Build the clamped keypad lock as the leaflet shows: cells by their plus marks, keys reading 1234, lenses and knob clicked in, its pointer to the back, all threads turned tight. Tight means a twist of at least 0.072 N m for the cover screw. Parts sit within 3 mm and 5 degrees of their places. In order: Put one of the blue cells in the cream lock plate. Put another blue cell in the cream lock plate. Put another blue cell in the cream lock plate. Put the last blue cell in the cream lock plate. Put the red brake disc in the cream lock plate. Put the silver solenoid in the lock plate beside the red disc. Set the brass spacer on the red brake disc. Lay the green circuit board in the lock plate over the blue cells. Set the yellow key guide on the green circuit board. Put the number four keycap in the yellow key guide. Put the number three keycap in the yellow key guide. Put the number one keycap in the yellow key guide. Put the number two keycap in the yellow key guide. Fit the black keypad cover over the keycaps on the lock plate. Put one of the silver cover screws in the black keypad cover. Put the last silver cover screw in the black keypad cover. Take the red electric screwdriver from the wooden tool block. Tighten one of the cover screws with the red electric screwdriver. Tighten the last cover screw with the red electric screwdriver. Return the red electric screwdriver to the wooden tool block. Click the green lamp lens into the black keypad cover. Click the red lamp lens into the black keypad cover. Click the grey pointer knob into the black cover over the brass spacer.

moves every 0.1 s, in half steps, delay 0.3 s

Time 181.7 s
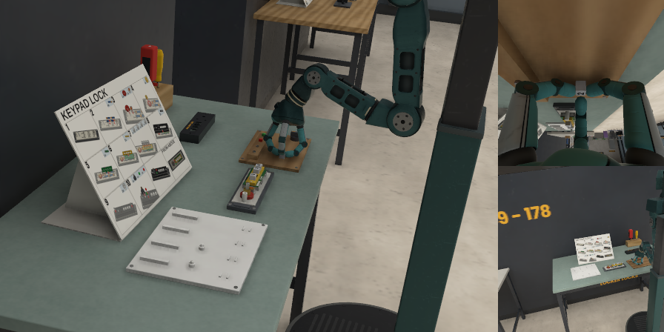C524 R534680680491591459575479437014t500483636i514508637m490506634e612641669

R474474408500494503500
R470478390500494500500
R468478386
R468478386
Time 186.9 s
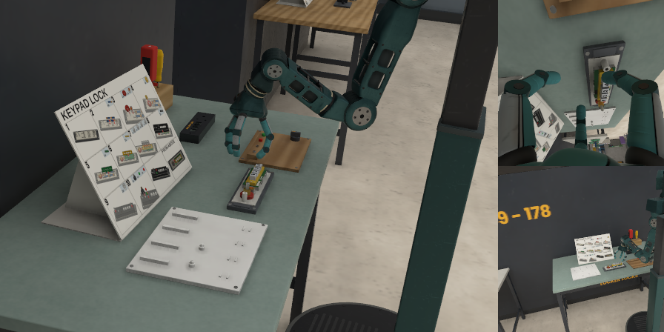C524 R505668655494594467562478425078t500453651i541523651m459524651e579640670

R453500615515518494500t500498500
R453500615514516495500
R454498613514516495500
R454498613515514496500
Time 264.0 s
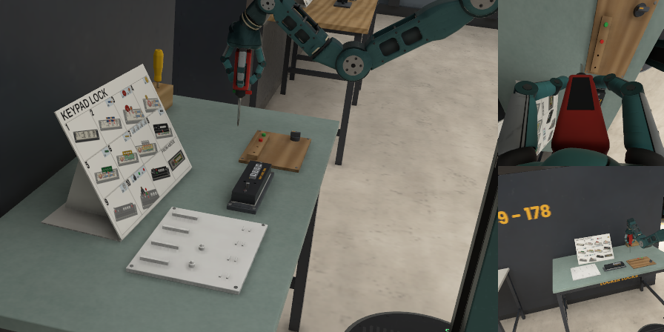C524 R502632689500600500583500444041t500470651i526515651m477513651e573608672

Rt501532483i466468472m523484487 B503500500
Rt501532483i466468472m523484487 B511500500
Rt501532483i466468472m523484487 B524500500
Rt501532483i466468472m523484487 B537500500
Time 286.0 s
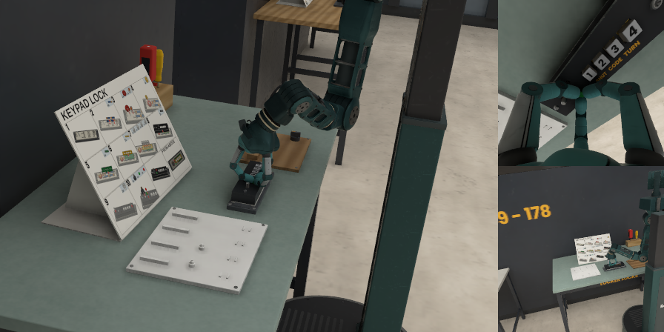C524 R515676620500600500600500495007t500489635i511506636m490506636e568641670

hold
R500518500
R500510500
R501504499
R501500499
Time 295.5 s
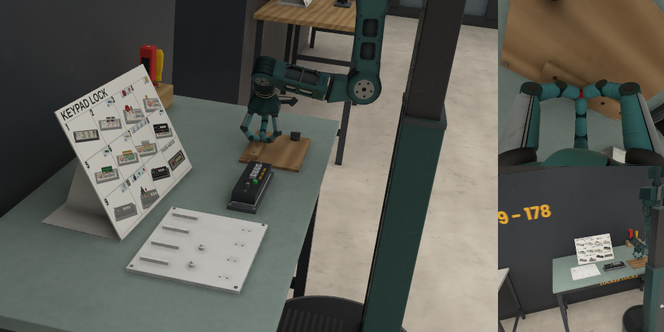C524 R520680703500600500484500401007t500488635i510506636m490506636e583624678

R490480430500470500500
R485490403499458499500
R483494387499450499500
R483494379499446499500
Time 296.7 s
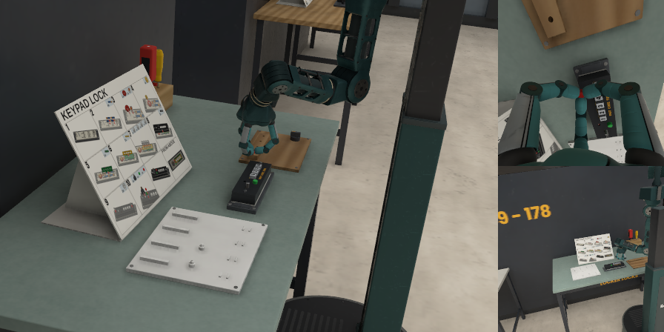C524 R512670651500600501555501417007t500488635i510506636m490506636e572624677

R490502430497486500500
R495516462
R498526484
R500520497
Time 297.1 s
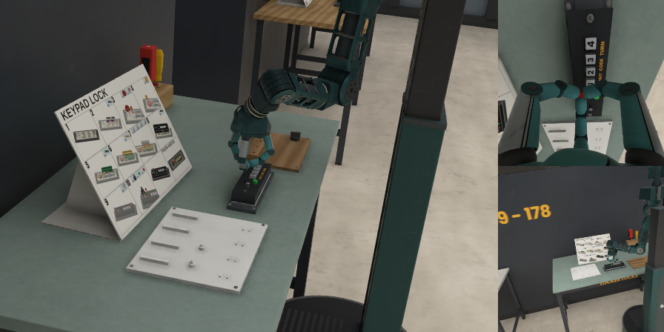C524 R509669627500600501571501429007t500488635i510506636m490506636e562622665

hold
hold
hold
hold
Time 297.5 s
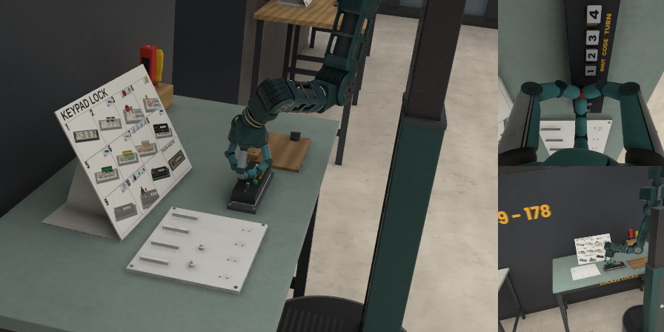C524 R508673622500600500573500432007t500488635i510506636m490506636e561621662

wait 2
R499502501500498500500
R499506501
R501512501
R500516500
R500510500
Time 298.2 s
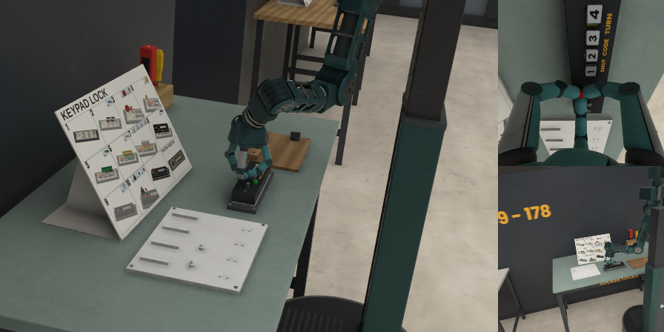C524 R508673622500600500573500432007t500488635i510506636m490506636e561622662

hold
hold
Rt500507496i490493492m510493492
Rt500513491i482488483m518489483
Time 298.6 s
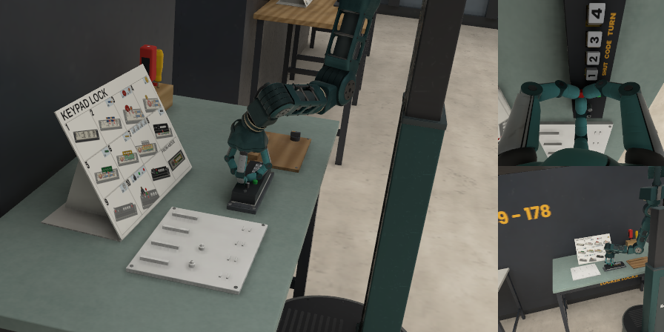C524 R508676622500600500574500432007t500488635i511506636m490506636e561622662

Rt500518486i477486475m523486475
Ri477486475m523486475
R500502500i477485476m523486476
R500504500m523486476
R500508500i477485475m523486475
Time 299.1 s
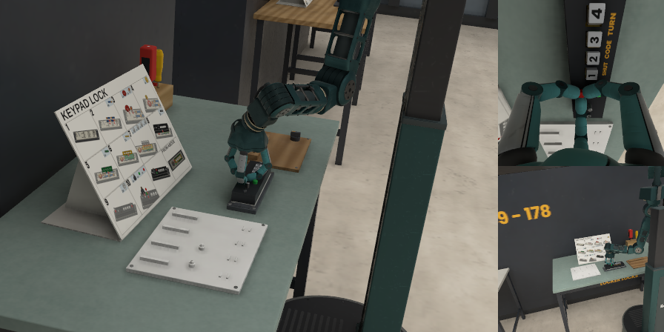C524 R508676622500600500574500432007t500489636i510506636m490506636e561622662

R500512500i477485475m523486476
R500516500
R500518500501500499500
R497518500
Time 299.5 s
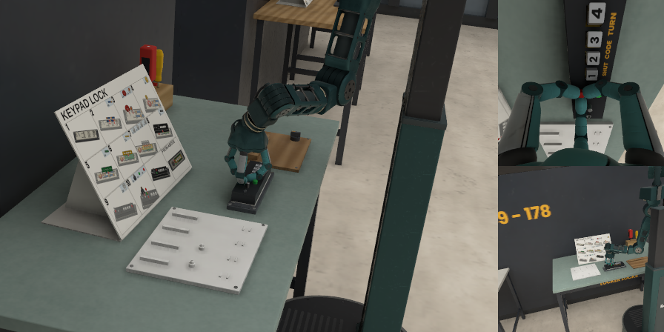C524 R508676622500600500574500432007t500489636i510506636m490506636e561622662

hold
R497512500
R499506501
R499500501
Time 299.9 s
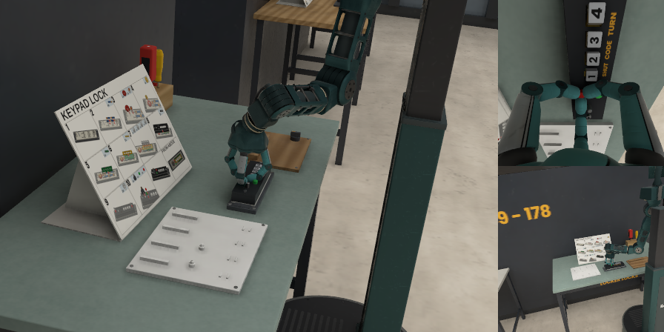C524 R508676622500600500574500432007t500489635i511506635m490506635e561621662

R500496500
R500494500t500518484
hold
hold
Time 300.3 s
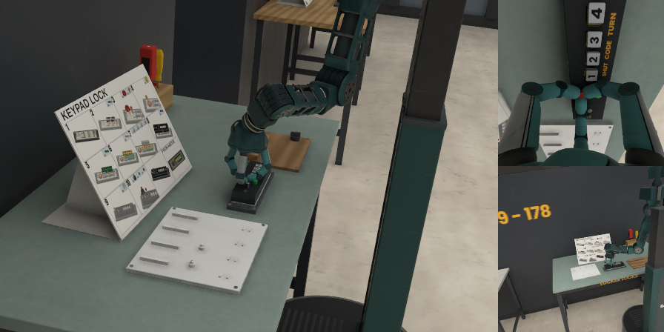C524 R508676622500600500574500432007t500489636i510506636m490506636e561622662

hold
Rt500510493i486492489m514492489
R497494500t500500499i499500500m501500500
Rt500499500i501500500m499500500
Rt500498500i501501500m498501500
Rt500497501i501501499m497501500
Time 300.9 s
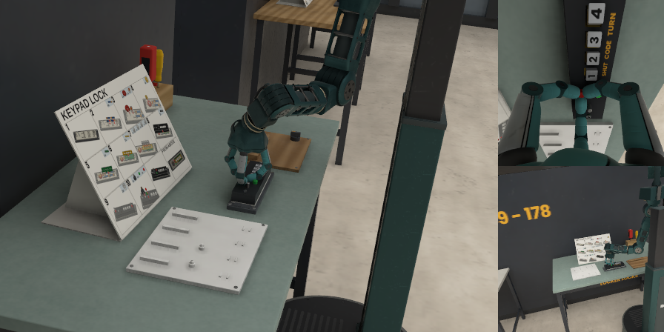C524 R508676622500600500574500432007t500489636i510506636m490506636e561622662

Rt500496500i502501499m497502500
Rt500495500i504502499m496502500
hold
Ri502501500
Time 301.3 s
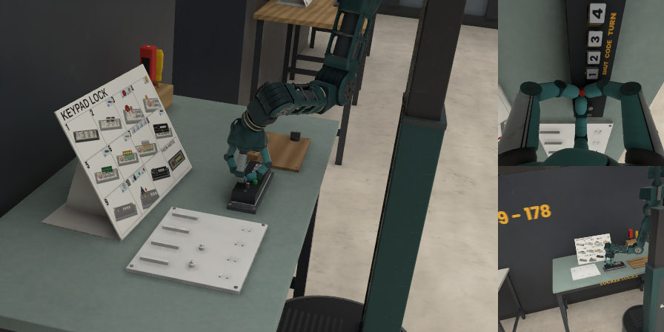C524 R508675622500600500573500432011t500487636i512507637m488507636e561622662

hold
hold
hold
R501482501500502500500
R503464503499504501500t500497500i502501500m497502500
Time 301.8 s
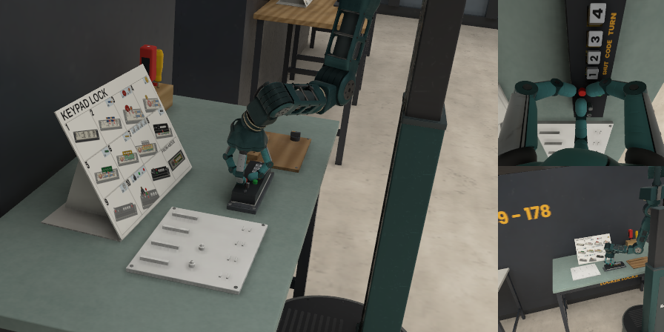C524 R508675622500600500573500432019t500483636i515509636m485509636e561622662

R504466510497510503500t500491500i507504500m493504500
R509478520496518502500t500489501i509505500m491505500
R511488529492526500500
R512496536486534500500
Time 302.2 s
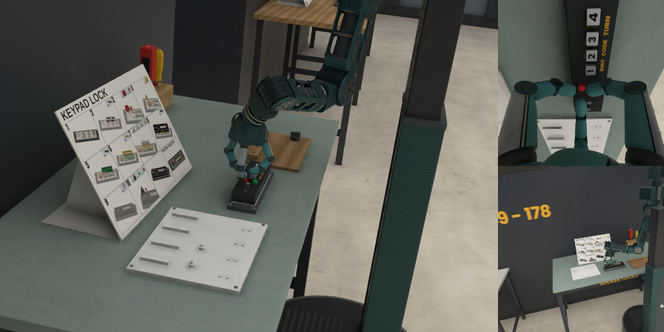C524 R508671622499600500572500431021t500481636i516509636m484509636e561622662

R514502544482538502500t500499500m498501500
R515502545480540503500
R517502543480542506500
R518502542479544508500
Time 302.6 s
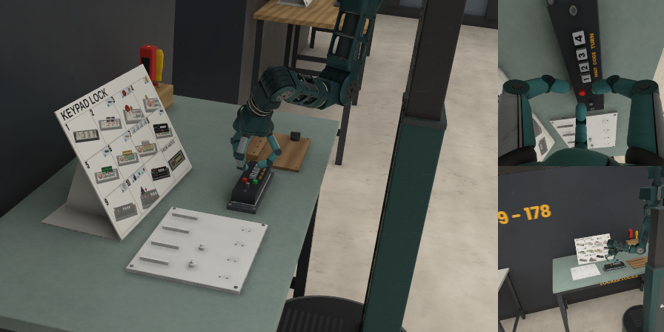C524 R511668629497600492556495417040t500471637i524514636m476514637e564623667

R518502542478546509500
R517502543476550508500
R517504541476554508500
R517504541478558506500
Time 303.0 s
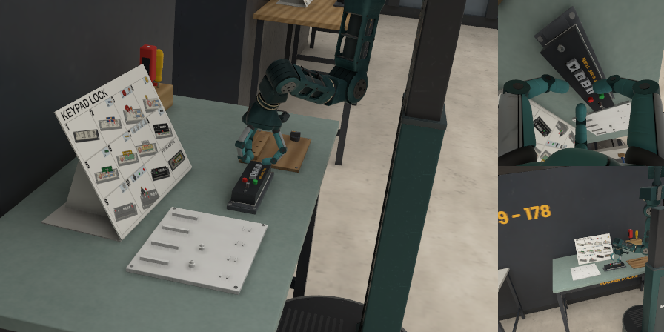C524 R514669637488597478528483406041t500471637i524514636m475514637e571624676

R515506539479562505500
R512508536479568505500
R506510534480572503500
R501510531480576503500
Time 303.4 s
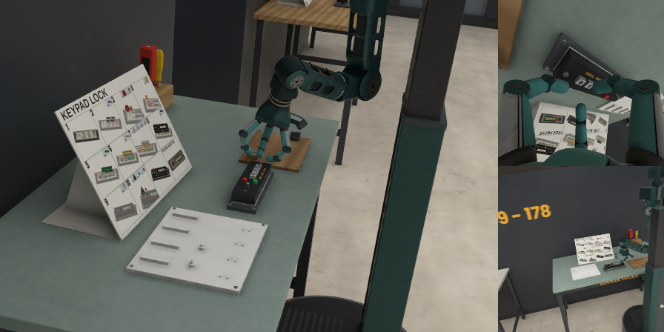C524 R517669646472591470491467406041t500471637i524514636m475514637e582624685

R492510528480580503500
R488510527482584502500
R492510531484588499500
R497508535486590498500
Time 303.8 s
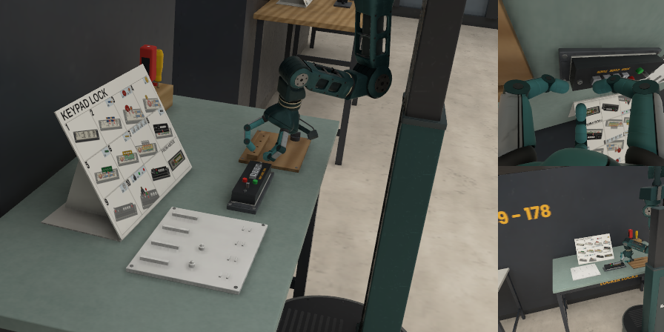C524 R518671653455586477446453430041t500471637i524514636m475514637e589622689

R504506540486592498500
R509504542487592496500
R515502545490590493500
R519498546491590492500
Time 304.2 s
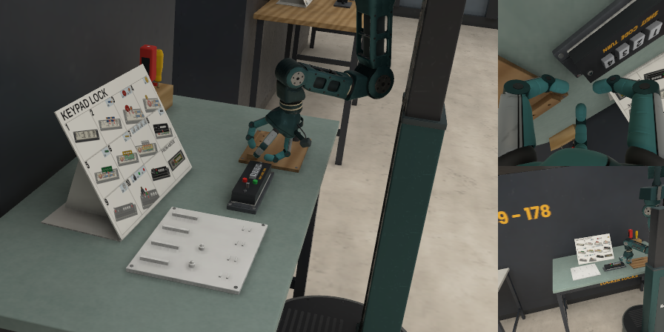C524 R516673661447585500417448482041t500471637i525514636m475514637e590622687

R522494546491588492500
R524492545493584493500
R525492543493580493500
R525492543493578493500
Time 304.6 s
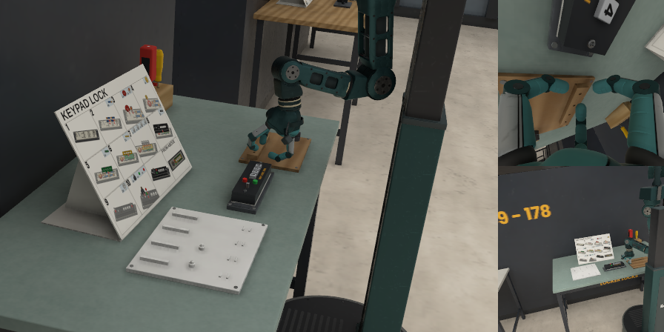C524 R520673671460588525422453541041t500471637i525514636m475514637e591622685

R524490545493574493500
R521490545491568495500
R519492543490564496500
R519492543491562497500
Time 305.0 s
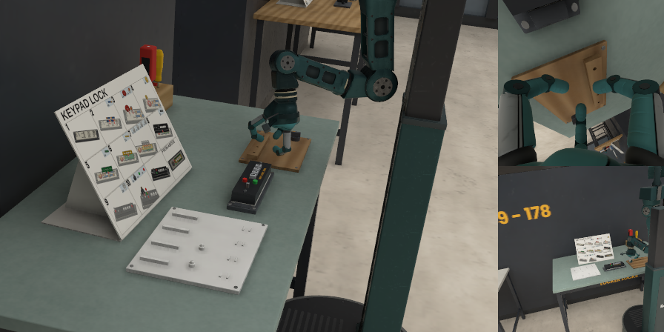C524 R526672680483591537457460581041t500471637i525514636m475514637e592622682

R519492543491558497500
R521494545490554499500
R519494546490552502500
R519494543490550504500
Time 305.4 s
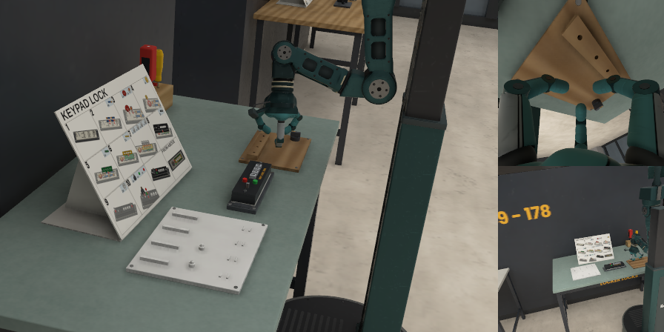C524 R531670690503594533498467594041t500471637i525514636m475514637e592622676

R519494543492548506500
R519494543492546509500
R521492542492544509500
R522492541493542510500
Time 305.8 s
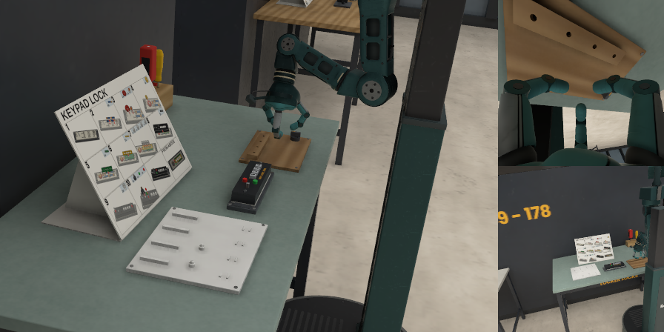C524 R535669699512597522534475591041t500471637i525514636m475514637e590622670

R522494541493540510500
R524496539493540510500
R521498539495542511500
R518500542496542510500
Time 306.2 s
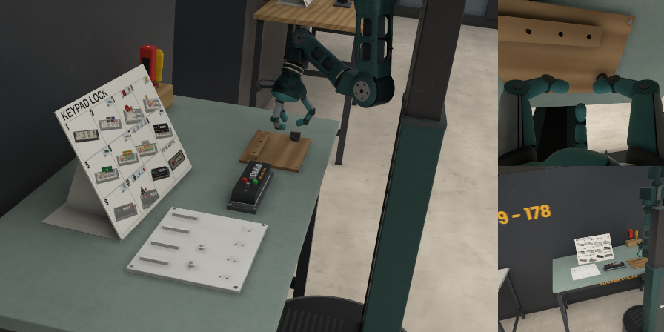C524 R539667707510599511563485576041t500471637i525514636m475514637e586622665

R517506541496542510500
R515516536495540509500
R513530527494532506500
R509540517494522503500
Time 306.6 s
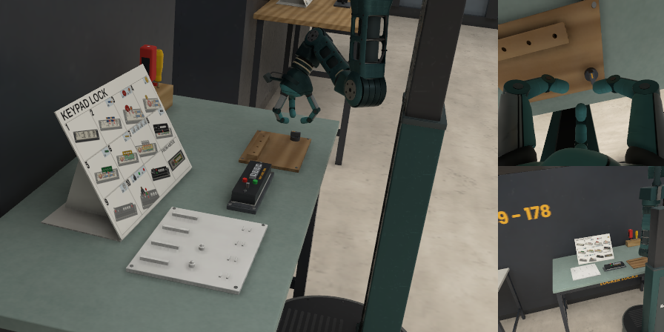C524 R544667716505600504584494554041t500471637i525514636m475514637e581622663

R503536508499512501500
R500526503501504501500
hold
hold
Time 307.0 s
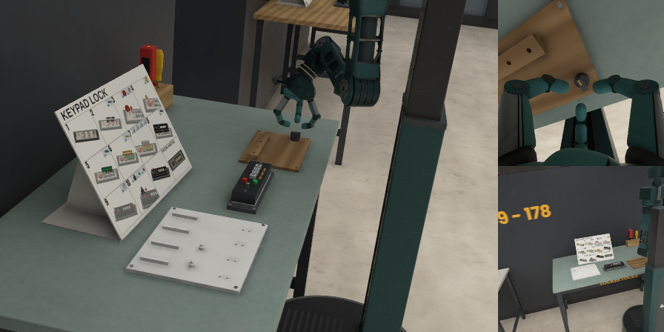C524 R546674721501600499594500535041t500471637i525514636m475514637e578623663

R500500500
hold
hold
hold
hold
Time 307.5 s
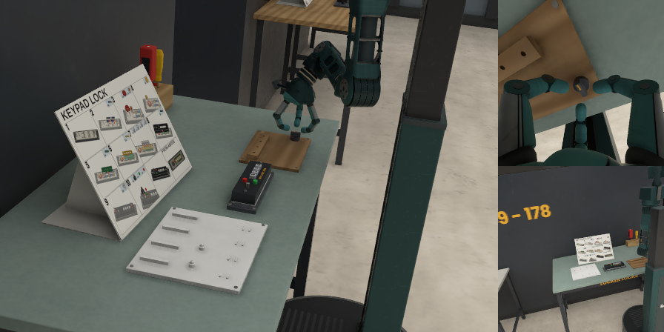C524 R546676721500600500594500534041t500471637i525514636m475514637e578623663

R500516500
R501532499
R501534499
R501528499
R501516499
hold
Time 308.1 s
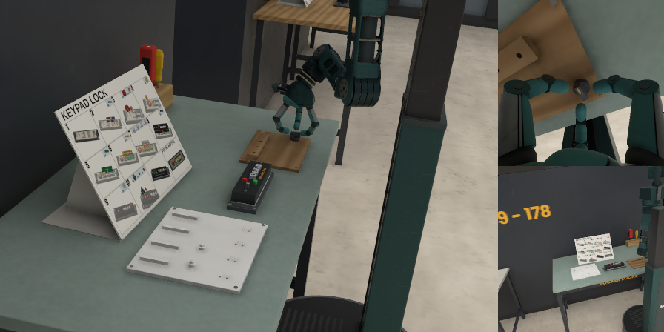C524 R546679721500600500594500535041t500471637i525514636m475514637e578623663

R500500500
Rt500504500i498499500m502499500
Rt500506500i496498500m504497500
hold
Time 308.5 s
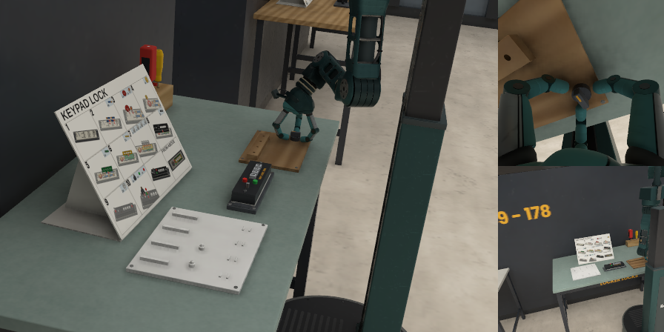C524 R546683720500600500594500535041t500471637i525514636m475514637e578623662

Rt500504500i496498500m504497500
Rt500503500i496498500m504497500
Ri496498500m504497500
Rt500503500i496498500
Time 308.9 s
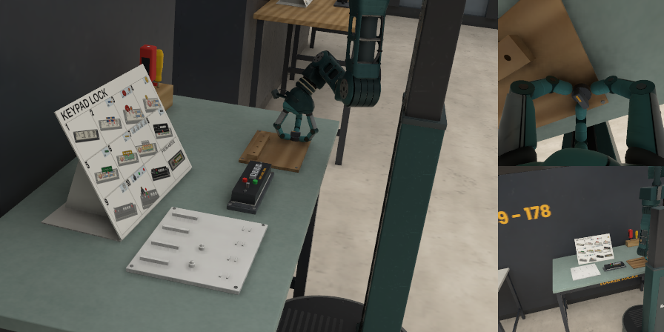C524 R546683720500600500594500535032t500477637i521512636m479512637e578623662

Rt500500499i498499499m502499499
Rt500502497i496498496m505497496
Rt500503497i493496495m507496495
Ri494496496
hold
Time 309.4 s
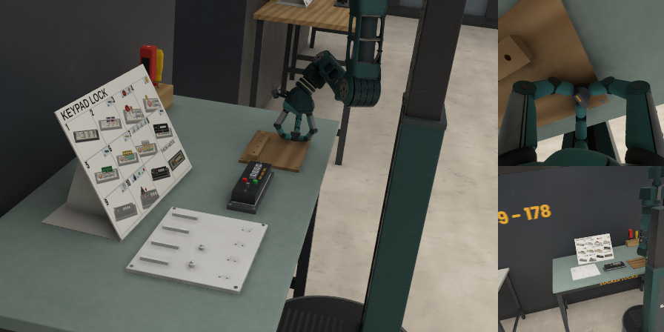C524 R546683720500600500594500535027t500479637i519511637m481511637e578623662

Rm505497497
hold
hold
R500488500499500499500
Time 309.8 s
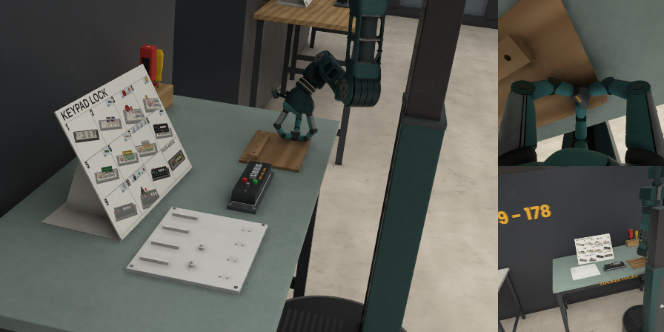C524 R546683720500600500594500535025t500479636i518510635m482510636e578623662

R498474496496500496500
R491472480493492493500
R483478459490480493500
R473482433489460495500
R464486410489440497500
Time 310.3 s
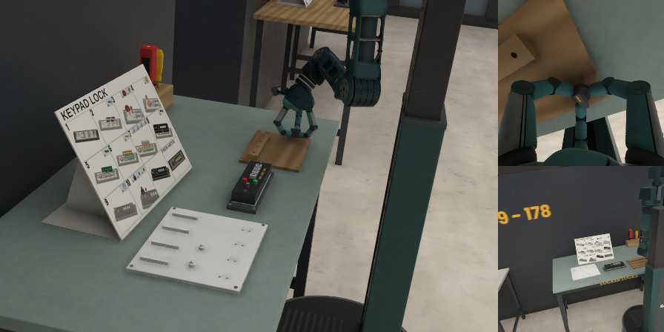C524 R546680720502600498594499535025t500479636i518510635m482510636e578623663

R459488398492422503500
R456486392495412509500m505496497
R454484389493408516500i495496497
R453480387492406523500i495496497
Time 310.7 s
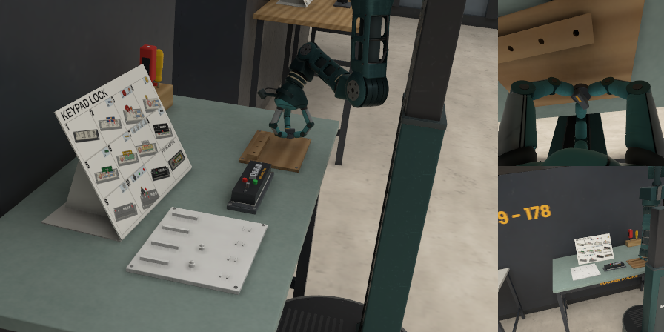C524 R540676704508599493576499564025t500479636i518510635m482510636e582622663

R458478385492408528500i495496497
R465474383492410534500i495496497
R473472386490414537500i495496497m505496497
R480470390488416538500i495496497m505496497
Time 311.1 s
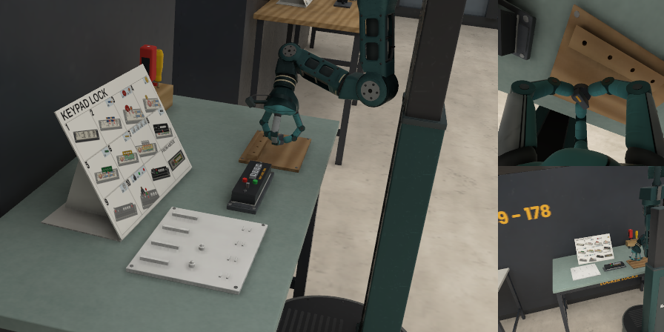C524 R530672681500600493519506598025t500479636i518510635m482510636e590622668

R483472399491416544500i495496497m505496497
R485474406493414548500i495496497m505496497
R488480422497420547500i495496497m505496497
R490488441500430544500i495496497m505496497
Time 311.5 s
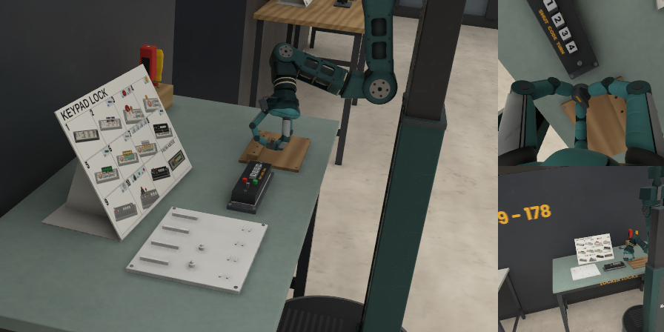C524 R525667657481597483456507590025t500479636i518510635m482510636e593622676

R492494459504438540500i495496497m505496497
R494500472509442537500i495496497m505496497
R492502479512444536500i495496497m505496497
R491504483514442535500i495496497m505496497
